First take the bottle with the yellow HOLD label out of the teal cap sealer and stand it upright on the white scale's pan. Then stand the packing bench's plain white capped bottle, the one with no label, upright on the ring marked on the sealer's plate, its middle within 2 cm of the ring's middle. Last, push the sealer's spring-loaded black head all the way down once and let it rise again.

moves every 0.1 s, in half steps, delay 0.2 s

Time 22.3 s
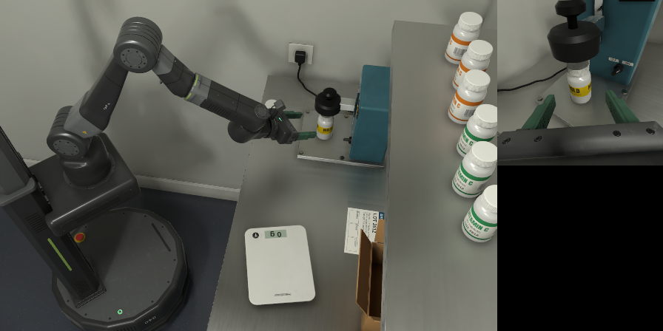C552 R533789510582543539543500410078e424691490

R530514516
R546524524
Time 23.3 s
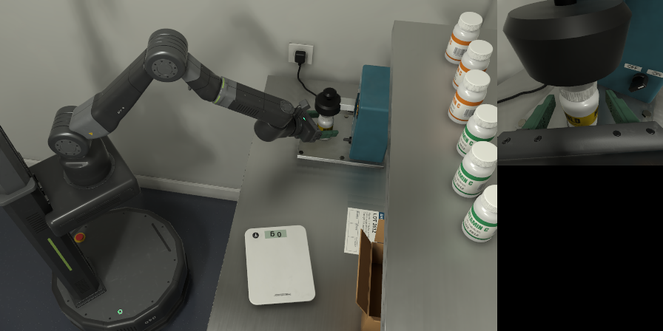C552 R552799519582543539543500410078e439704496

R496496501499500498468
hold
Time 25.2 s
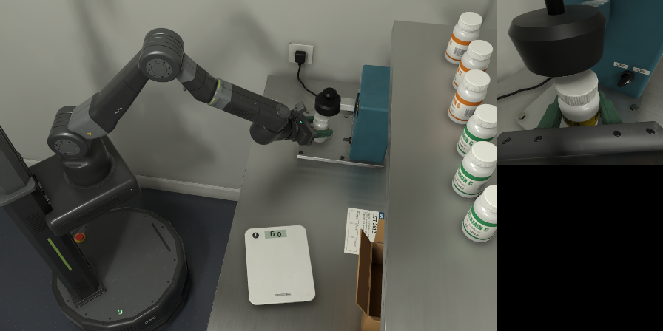C552 R547797513582543538543500410049e436702493

R450482406500504500500
R463472400500506500500
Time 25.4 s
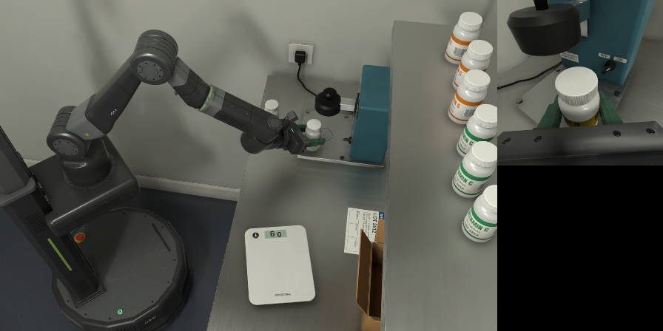C552 R540796503582543538542500409049e433698488

R469468395500508500500
R472466396500508500500
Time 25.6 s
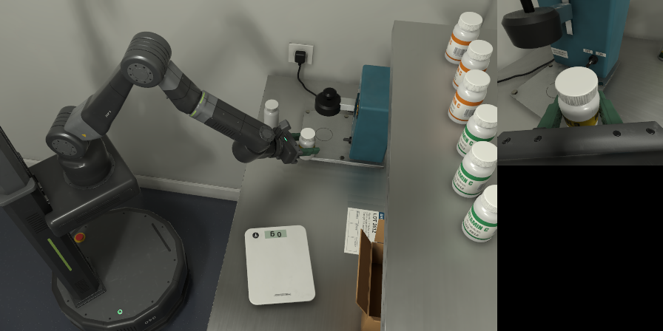C552 R535793490583543536540500408049e427694481

R472470396500510500500
R472470393500514500500
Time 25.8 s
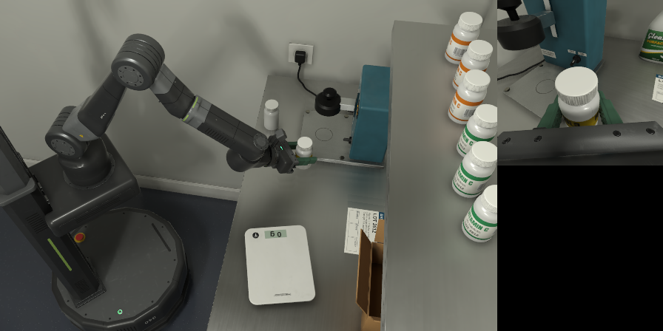C552 R532790479584542534537500407049e424692476

R471474391500518500500
R471478391500520500500
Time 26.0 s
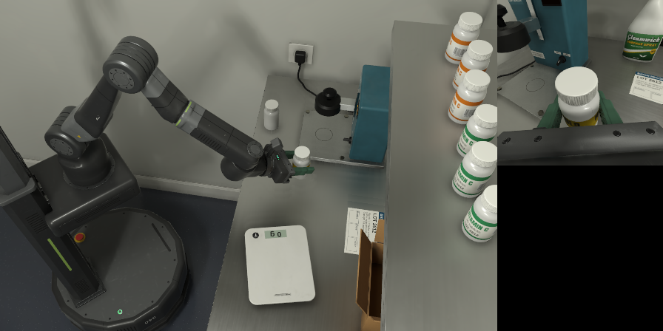C552 R530787470585542531534500406049e422692474

R473482390500522500500
R472484388500526500500
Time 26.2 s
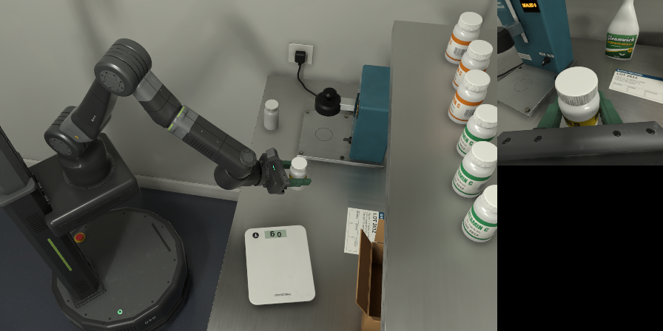C552 R526784455587542524526500403049e417689469

R471488387499530498500
R471490387499532498500
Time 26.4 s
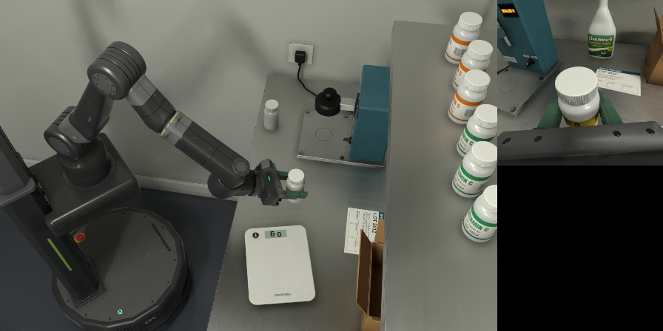C552 R524783446589542518520500402049e416689467

R472494386500534500500
R472496386500536500500
